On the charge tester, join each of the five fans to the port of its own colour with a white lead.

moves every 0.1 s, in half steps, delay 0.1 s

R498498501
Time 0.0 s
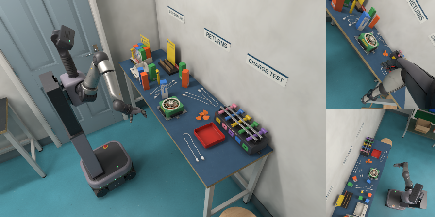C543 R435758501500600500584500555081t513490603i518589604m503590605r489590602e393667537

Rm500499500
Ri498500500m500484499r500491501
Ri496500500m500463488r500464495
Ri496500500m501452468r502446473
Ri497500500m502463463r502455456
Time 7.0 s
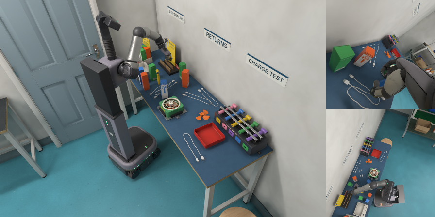C543 R489757670504600503561500421017t514519591i514560591m505537562r492534556e441675631

hold
hold
R497520499
R497546499
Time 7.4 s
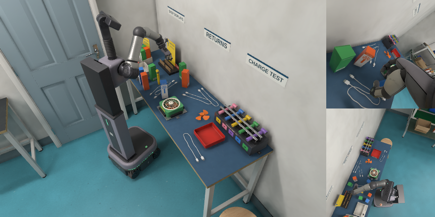C543 R489758671504600503561500421017t514519591i514560591m505537562r492534556e441675631

R499582498
R499606498
R499620498e520558546
R498626497e526566545
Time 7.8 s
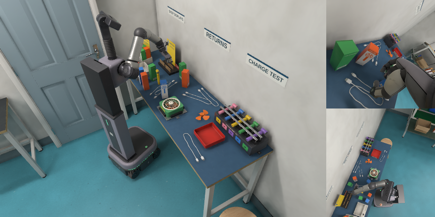C543 R489768670504600503561500421017t514519591i514560591m505537562r492534556e442679635

R496628498e538574538
R498630497e537580536
R498630497e533586536
R498624497e521586536
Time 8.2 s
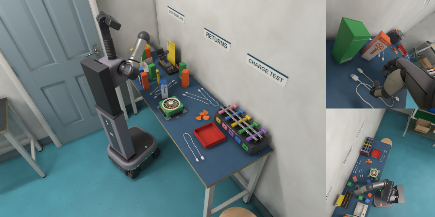C543 R489788670504600503561500420017t514519591i514560591m505537562r492534556e447690642

R496604498e513576530
R496578498e508560521
R497548499e505540513
hold
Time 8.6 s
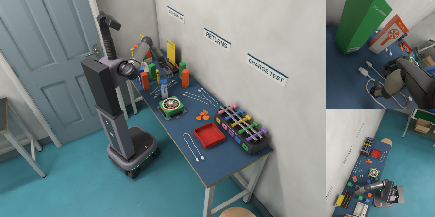C543 R489806670503600503561500420017t514519591i514560591m505537562r492534556e450703647

hold
hold
hold
hold
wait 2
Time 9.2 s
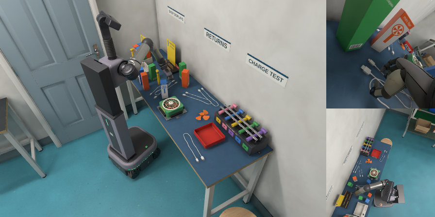C543 R489809670504600503561500421017t514519591i514560591m505537562r492534556e451705648

hold
R497496499
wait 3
R512512505
R525526511
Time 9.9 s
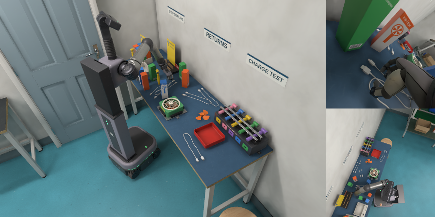C543 R489809670504600503561500421017t514519591i514560591m505537562r492534556e451705648

R530538515
R525542518
R512536516
R499530514
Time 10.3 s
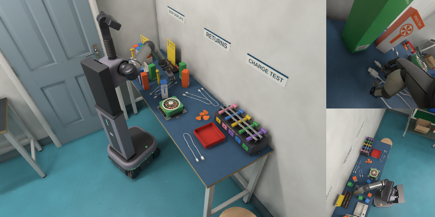C543 R493815672504600503561500420017t514519591i514560591m505537562r492534556e453711648

R493518511
hold
hold
hold
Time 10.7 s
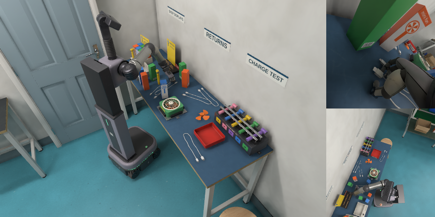C543 R493818674504600503561500420017t514519591i514560591m505537562r492534556e453716649

hold
Rt501505500i500495500
R500496500
hold
Ri500495500
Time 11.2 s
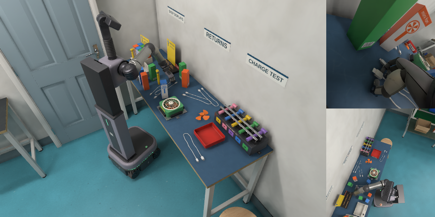C543 R493818674504600503561500421011t514523591i514556591m505537562r492534556e453716649

Rt500501500i500495500
R497498499t500501500i501495500
Rt500502500i501495500
Ri500499500
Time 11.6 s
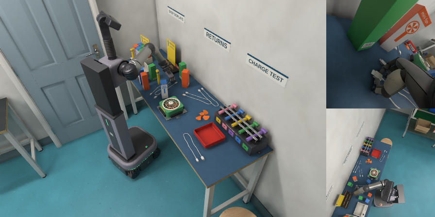C543 R493818674504600503561500421007t514524591i515552592m505537562r492534556e453716649

Rt500501499i500498499m500500499r500500499
Rt500503498i500497498m500500497r500500497
hold
Rt501504498i501495498m500500497
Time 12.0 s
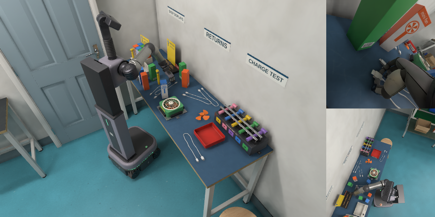C543 R493818674504600503561500421006t514525590i515551592m505537561r492534554e453716649

Rm500500497r500500498
Rr500500498
Rt500503499m500500497r500500498
Rr500500498
R504498502502506496500
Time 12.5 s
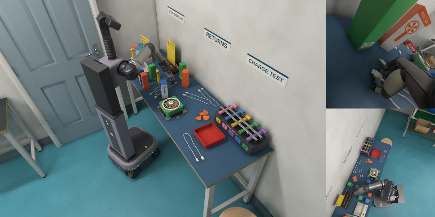C543 R493818674504600503561500421005t515526590i515550592m505537557r492534551e453716649

R516498507505518493500m500501498r500501498
R526498513507528489500
R531498514508534486500
R526498513507528489500
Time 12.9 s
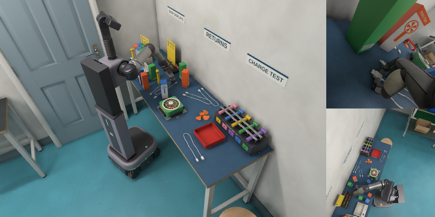C543 R495817675507600505555500416006t515525590i515550592m505538555r492535549e453718649

R517498509505518493500
hold
hold
hold
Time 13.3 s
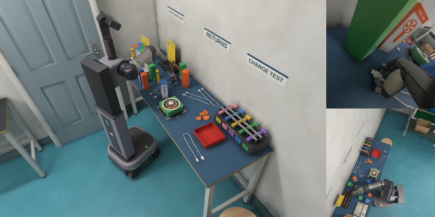C543 R498817677512599506544500410006t515525590i515550592m505538554r492535549e454722649

R497498499
Rt500502499i501497498
Rt500501500i500499500
Rt500499500i500501500
Rt500498500i500502500
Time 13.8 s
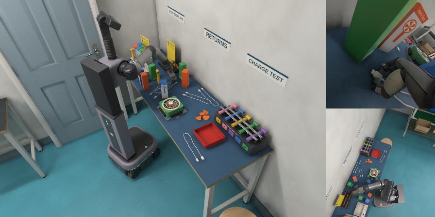C543 R498817677513599506544500410006t515525590i515551592m505538554r492535549e454722649

Rt500496500i500503500
hold
Rt499499500i499503500m500500501r500500501
Rm500499504r500499504
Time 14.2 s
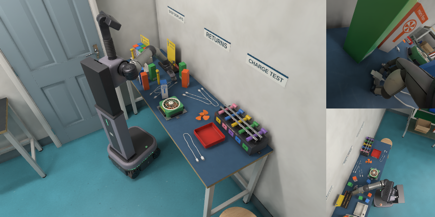C543 R498817677513599506544500410011t515522590i515553592m505538554r492535549e454722649

R500500500501502497500m500500505r500499505
R499500498504502491500t500501500m500500505r500499505
R497500499507500484500m500500504
R497498499510500478500m500499503r500500502
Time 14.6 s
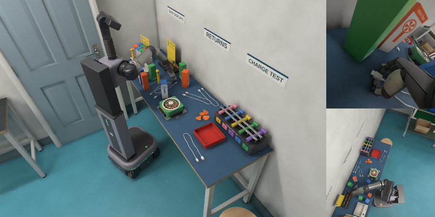C543 R499818677514599507544500410011t514522590i514555592m505537559r492534553e454722650

R497498499511500475500e472488512
R497498499509500481500
Rm500500501
hold
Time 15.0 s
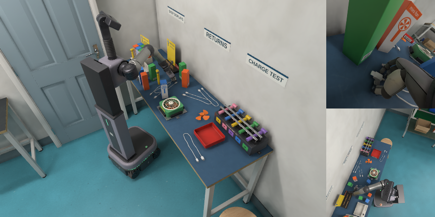C543 R499818677525596512544500410010t514523590i514556592m505536562r492534555e450720651

hold
hold
Rt500504500i501495500
Rt500505500
Ri501495500
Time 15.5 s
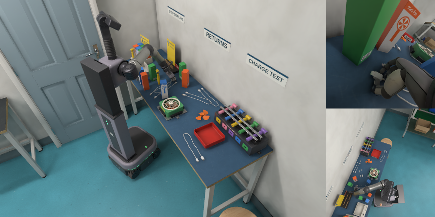C543 R499818677527595513544500410010t515523590i514555592m505536562r492534555e449720652

Rt500499500i500499499
Rt500500499i500497498m500500499
Rt500502498i500496497m500500497r500500497
hold
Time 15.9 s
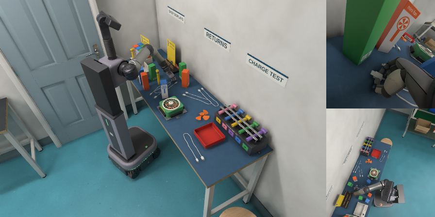C543 R499818677527595513544500410007t514525590i515552592m505536562r492534555e449720652

Rt501504499i501496499m500500497
Rm500500497r500500498
Rr500500498
Rm500500497r500500498
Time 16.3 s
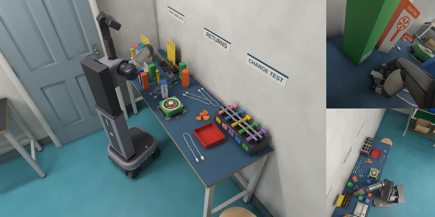C543 R499818677527595513544500410005t515526590i515551592m505537559r492534552e449720652

Rt500504499i500496498r500500498
hold
Rm500501498r500501498
hold
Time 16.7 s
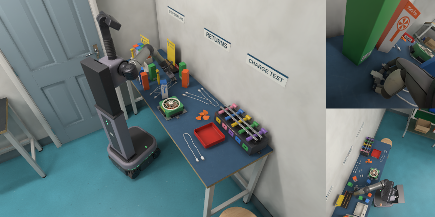C543 R499818677527595513544500410005t515526590i515551592m505537555r492534549e449720652

R499486498t500507497i501493497
R499462498500498500500t501511495i502490495r500501499
R497432499500492500500i502489494m500500499
R494408497500482500500t501512495i502488494r500501499e481408488
R491396496499472498500e481394479
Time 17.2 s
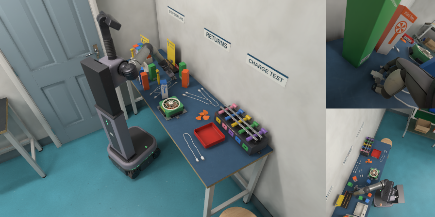C543 R499813677527595513545500411005t515526590i515551592m505538554r492535548e449716651

R489394493499462498500m500500499e484388468
R489398493502456499500e479392464
R487404494502452499500e472398461
R487410494500450500500e472406456
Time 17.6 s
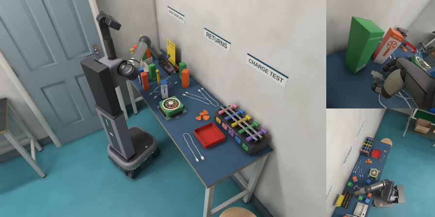C543 R498797676525595518560500420005t515526590i515550592m505538553r492536547e446699647

R487416494500450500500e482414450
R490422494500450500500e487422447
R490430494500450500500e486430448
R490436494498450501500e481440451
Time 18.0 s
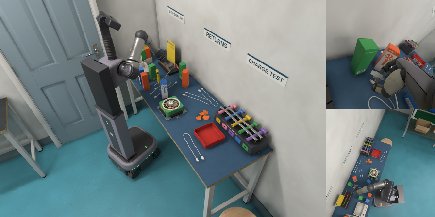C543 R496784676519595525579500439005t515526590i515550592m505538553r492536547e442684640

R490442494498450501500e478446455
R490446494498450501500e478452455
R490450494500450500500e480456458
R490454494500450500500e487460454
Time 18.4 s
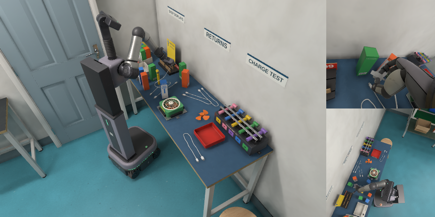C543 R494774675511595528593500463005t515526590i515550592m505538553r492536547e439675633

R490458494500450500500e502462448
R491458496499450498500e511466443
R491460496497450499500
R491458496497450499500
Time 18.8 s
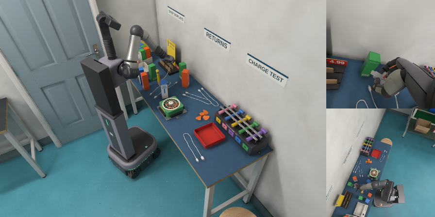C543 R493767674503595530599500490005t515526590i515550592m505538553r492536547e438669625

R489460497498450501500
R489460497500452500500
R491462496500452500500
R493468495500462500500
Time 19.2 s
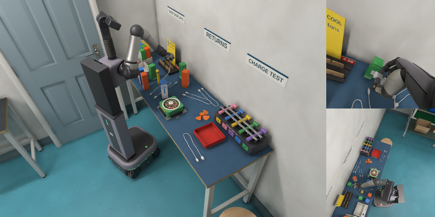C543 R491761674495596529599500517005t515526590i515550592m505538553r492536547e439665616

R495478499500476500500
R496490500500488500500
hold
R498498501
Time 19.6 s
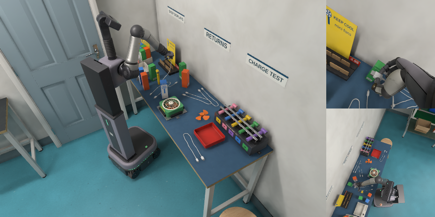C543 R490757673491596528594500533005t515526590i515550592m505538553r492536547e441663611

hold
hold
hold
hold
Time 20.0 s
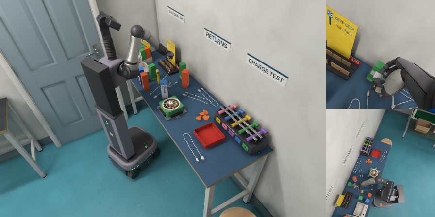C543 R490757673490596528594500534005t515526590i515550592m505538553r492536547e441663610

hold
hold
hold
hold
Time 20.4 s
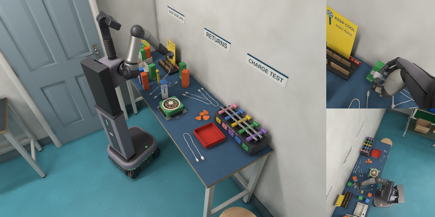C543 R490757673490596528594500534005t515526590i515550592m505538553r492536547e441663610

hold
hold
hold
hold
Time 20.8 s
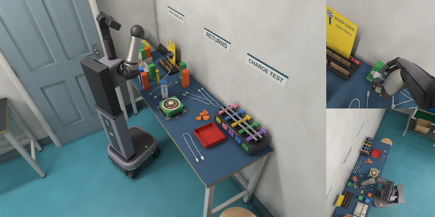C543 R490757673490596528594500534005t515526590i515550592m505538553r492536547e441663610

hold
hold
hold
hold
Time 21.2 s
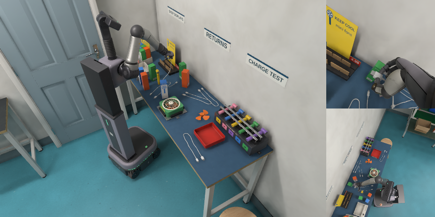C543 R490757673490596528594500534005t515526590i515550592m505538553r492536547e441663610

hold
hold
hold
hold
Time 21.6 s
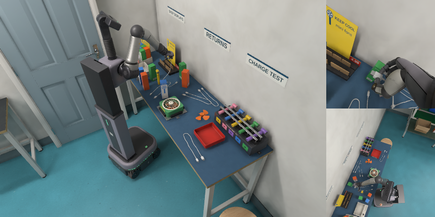C543 R490757673490596528594500534005t515526590i515550592m505538553r492536547e441663610

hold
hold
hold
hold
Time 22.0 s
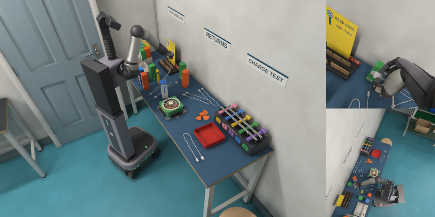C543 R490757673490596528594500534005t515526590i515550592m505538553r492536547e441663610

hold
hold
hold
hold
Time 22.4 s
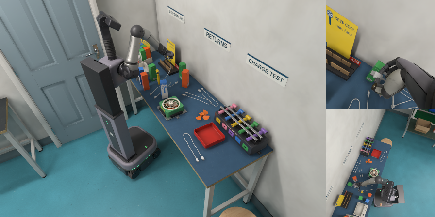C543 R490757673490596528594500534005t515526590i515550592m505538553r492536547e441663610

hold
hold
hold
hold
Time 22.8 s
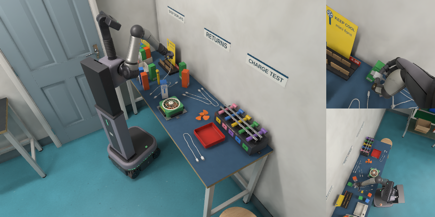C543 R490757673490596528594500534005t515526590i515550592m505538553r492536547e441663610

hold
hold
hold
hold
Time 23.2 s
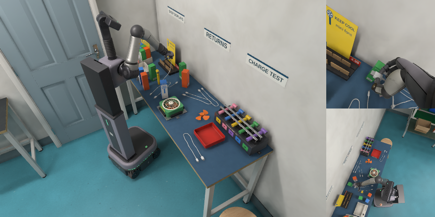C543 R490757673490596528594500534005t515526590i515550592m505538553r492536547e441663610

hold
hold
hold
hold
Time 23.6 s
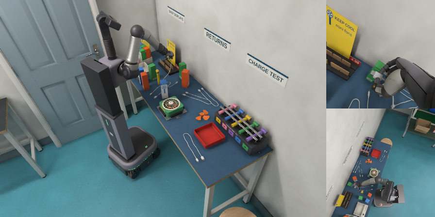C543 R490757673490596528594500534005t515526590i515550592m505538553r492536547e441663610

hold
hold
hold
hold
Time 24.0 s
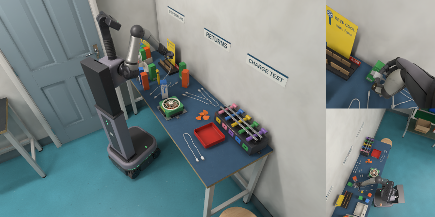C543 R490757673490596528594500534005t515526590i515550592m505538553r492536547e441663610

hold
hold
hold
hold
